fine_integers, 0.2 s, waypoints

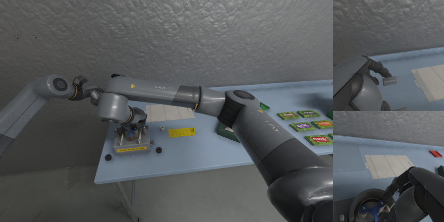R 565 20 990, 18 20 -96, 64 -76 -3, 11, tips 17 27 123, 25 66 125, 6 44 75, -13 40 67. L 705 119 1029, -6 -57 -82, -100 3 6, 51, tips 16 -1 124, 28 -93 126, 6 -45 64, -14 -43 56. Base. Head -14 39. Camera 133 -21 1405, 75 -19 -63, -25 -97 0
56544,1962,98956,-28160,-10211,-3653,1091,1695,2726,12348,2519,6554,12482,560,4380,7458,-1311,4039,6700,70535,11921,102947,18391,-18691,5165,5116,1650,-97,12388,2775,-9273,12552,560,-4453,6364,-1355,-4266,5626,0,0,0,-2480,6822

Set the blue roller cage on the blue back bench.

57166,2634,97381,-28096,-10174,-3714,1060,1707,2718,12379,2576,6569,12489,560,4381,7504,-1313,4039,6721,70531,11926,102972,18390,-18690,5168,3626,1982,-2433,12377,2575,-7029,12550,560,-4455,6355,-1338,-4227,5627,-2,0,1,-2468,6815
